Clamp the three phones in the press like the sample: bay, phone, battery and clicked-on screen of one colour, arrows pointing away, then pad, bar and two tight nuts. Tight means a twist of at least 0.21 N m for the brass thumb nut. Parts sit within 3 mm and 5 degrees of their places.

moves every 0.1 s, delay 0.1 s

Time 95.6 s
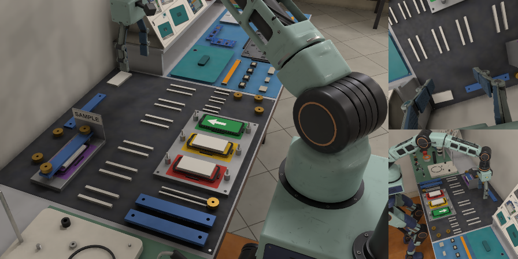C538 R457636510501600500456500410095e510549441

B500499500
B500498500
B500497500
B501496500
B501495500
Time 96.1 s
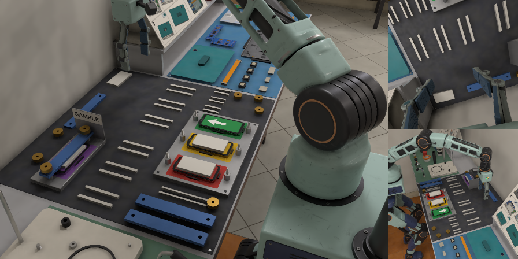C538 R458636511501600500456500410095e510549443

B501495500
B500494500
B501493500
B501491500
B501491499
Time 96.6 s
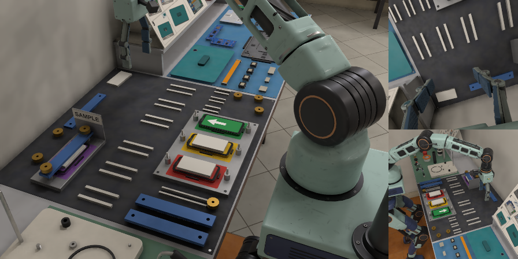C538 R458636515501600500456500410095e511549447

B501491499
B501490500
B501489500
B501489500
B502490500
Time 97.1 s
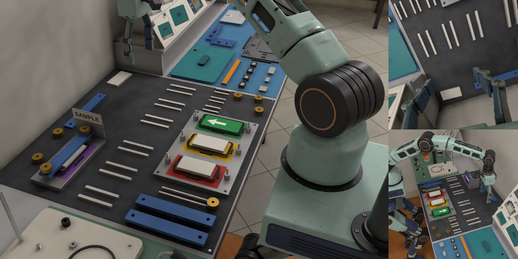C538 R460636519501600500456500410095e512549451

B502490500
B501490500
B501489500
B501490500
B501490500
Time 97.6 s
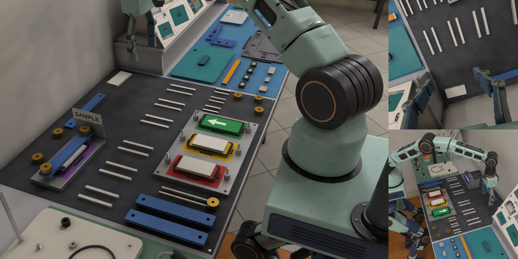C538 R462636525501600500456500410095e514549456

B501491500
B501491499
B501491499
B501492500
B501493500
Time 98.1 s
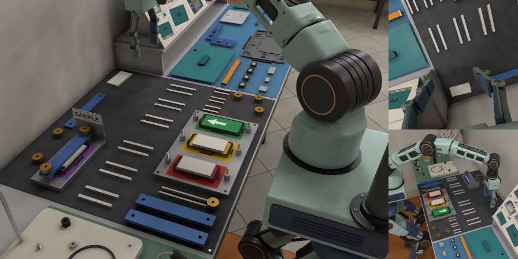C538 R463636530501600500456500410095e515549461

B501494500
B501495500
B501496500
B500497500
B500498500
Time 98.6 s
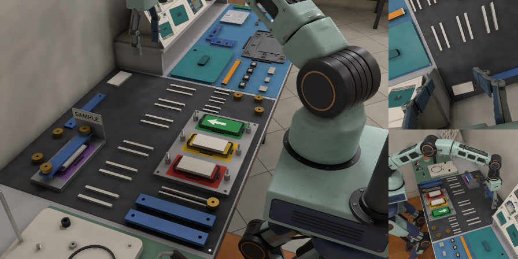C538 R464636533501600500456500410095e516549464

hold
hold
B500499500
hold
hold
B500499500
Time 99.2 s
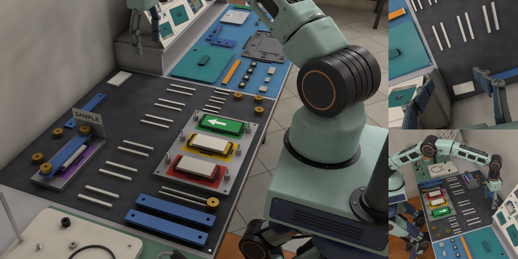C538 R464636533501600500456500410095e516549465

B500498500
B501497500
B501497500
B500497500
B500497500
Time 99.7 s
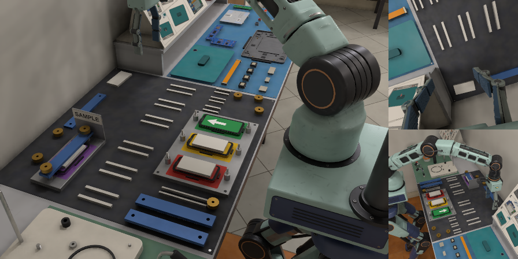C538 R464636534501600500456500410095e517549466

B500497500
B501497500
B501496500
B500496500
B500495500
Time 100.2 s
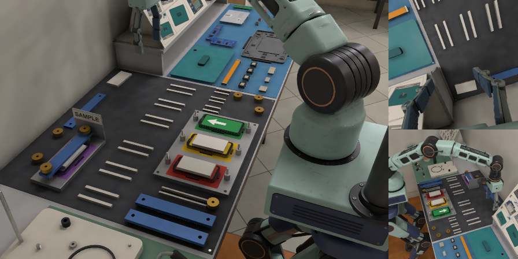C538 R465636536501600500456500410095e517549468

B501495500
B501495500
B500495500
B500495500
B501495500
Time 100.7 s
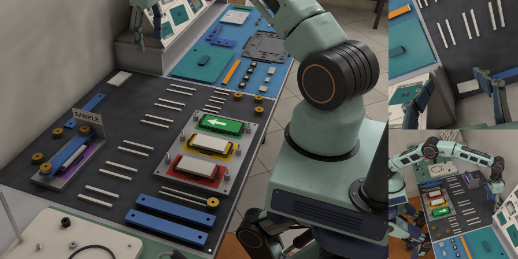C538 R465636538501600500456500410095e518549470

B501495500
B501495500
B501495499
B501494499
B500494500
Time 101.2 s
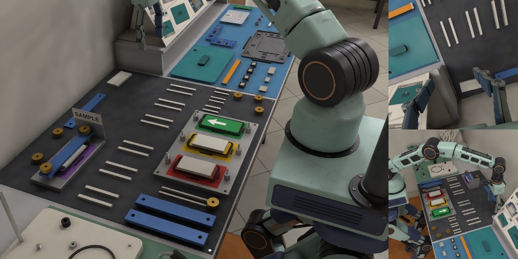C538 R466636542501600500456500410095e519549474

B500495500
B501495500
B501495500
B501495500
B500495500
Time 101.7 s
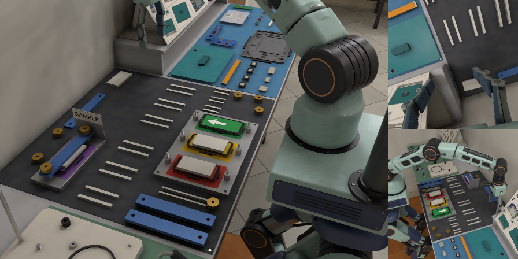C538 R467636545501600500456500410095e520549477

B500495500
B500495500
B501495500
B501496500
B501496500
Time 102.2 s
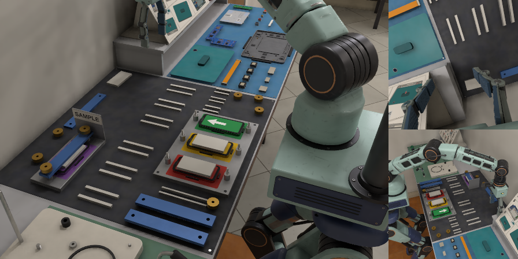C538 R468636547501600500456500410095e520549479

B500496500
B500497500
B500497500
B501497500
B501497500
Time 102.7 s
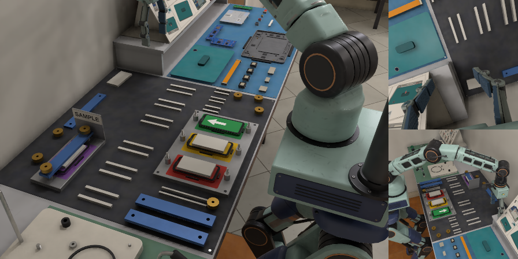C538 R469636549501600500456500410095e521549481

hold
B500499500
B500499500
B500498500
hold
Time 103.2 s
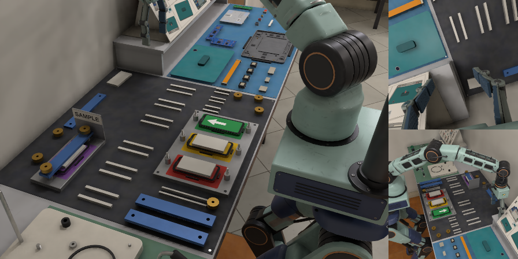C538 R469636550501600500456500410095e521549482

hold
hold
B500498500
B501495500
B501493500
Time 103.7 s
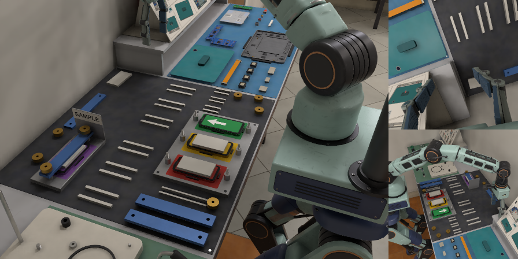C538 R469636550501600500456500410095e521549482

B501492500
B501491500
B501490499
B501491499
B501493500
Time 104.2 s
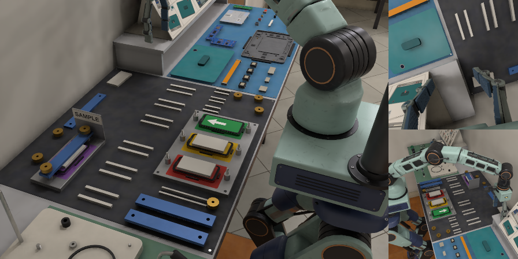C538 R471636556501600500456500410095e523549488

B501495500
hold
hold
hold
R500484498
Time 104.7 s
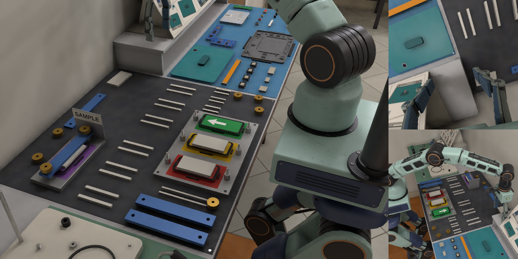C538 R471636557501600500456500410095e523549489

R499472494
R496480480
R490501467
R480524468
R471539476
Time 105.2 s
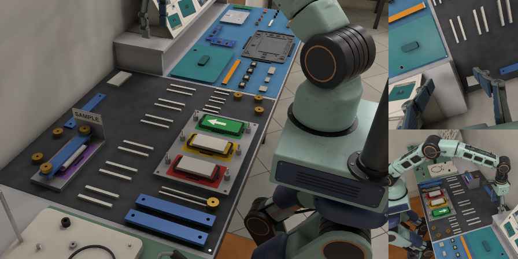C538 R466633546500600501456501410095e522541482

R464546485
R458544489
R455541493
R451544492
R460551492
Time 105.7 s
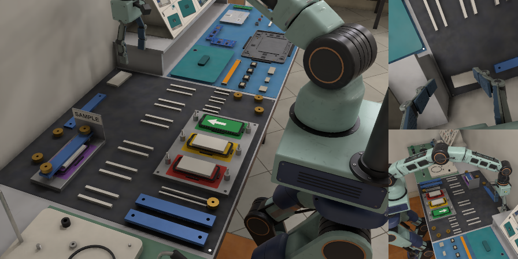C538 R448651540501600502455502411094e511556482

R479530499
R492510501500499502500
R496505501
hold
hold
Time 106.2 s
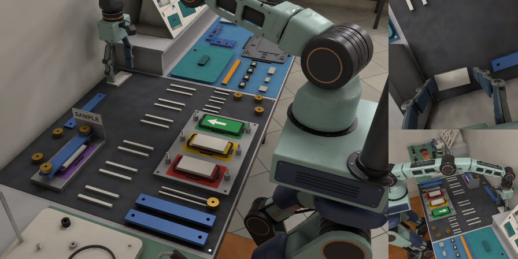C538 R439664540501600500456501410095e503576483

hold
hold
R500500501
hold
hold
hold
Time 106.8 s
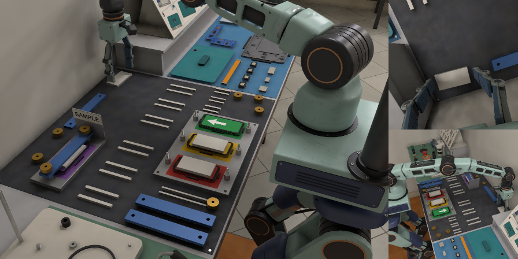C538 R439664540501600500456501410095e503576483

R501507502
R503514504
R503516503
R501512501
hold
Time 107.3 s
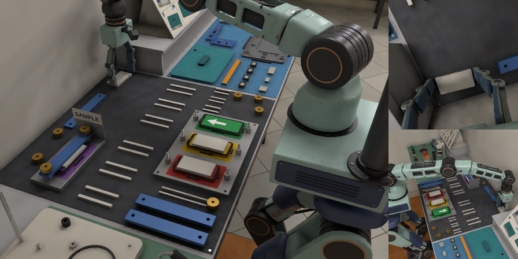C538 R440669541501600500456501410095e503579484

R499502500
hold
hold
R500500500500500500485
hold
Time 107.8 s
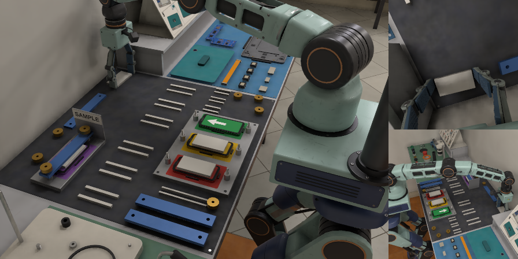C538 R440670541501600500456501410094e503580484

hold
hold
hold
R500500500500500499491
hold
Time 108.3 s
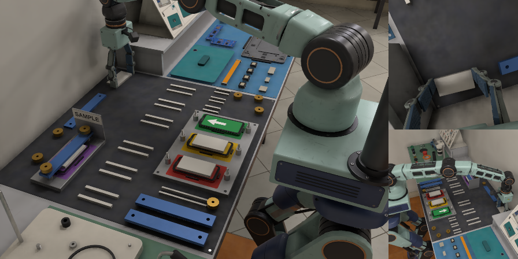C538 R440670541501600500456501410087e503580484

hold
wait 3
R500501499
hold
hold
R505491495500497500500
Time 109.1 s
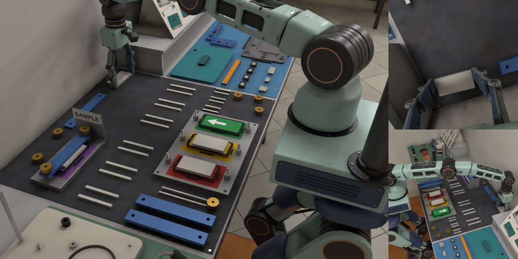C538 R439670541501600500456501410087e503580484

R511481490500493500500
R521479484501488500500
R530486477500484500500
R535490472500481500500
R540490468499478499500
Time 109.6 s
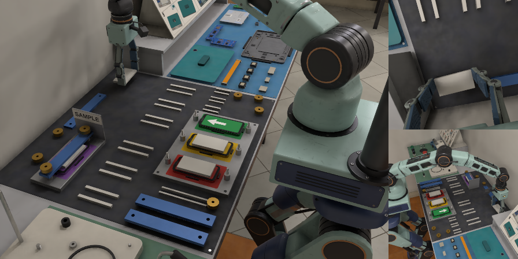C538 R450662533500600502476501403087e511551480

R544490464499476498500
R546490464499476498500
R547490463499476499500
R546491464499476499500
R546491464499475498500
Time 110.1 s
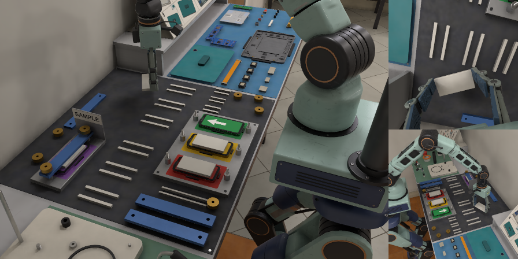C538 R471657516500600502516502401087e525531474

R546490464499475498500
R546490464499475498500
R545491464499476499500
R545492464499476499500
R546494464499476499500
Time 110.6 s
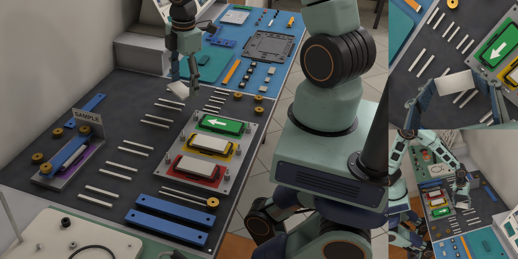C538 R496652496500600502559502419087e542515464

R545499465499476498500
R544510466499476498500
R536519472499478499500
R521524484499483499500
R510523493499488499500
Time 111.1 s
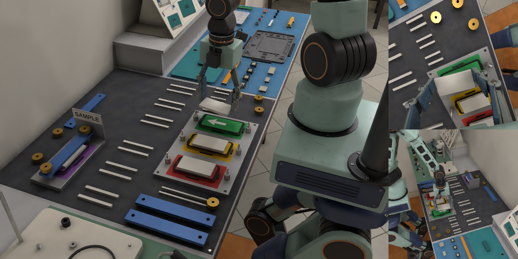C538 R520656477501600501590500456087e552509456

R502512498
R500503500
R500499500500500500500
hold
hold
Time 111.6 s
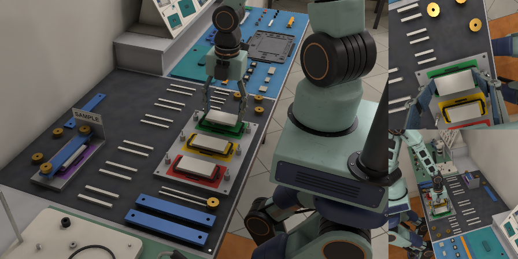C538 R521661476501600501593499463087e550510459

hold
R499505498
R499509497
R499510497
R500507499
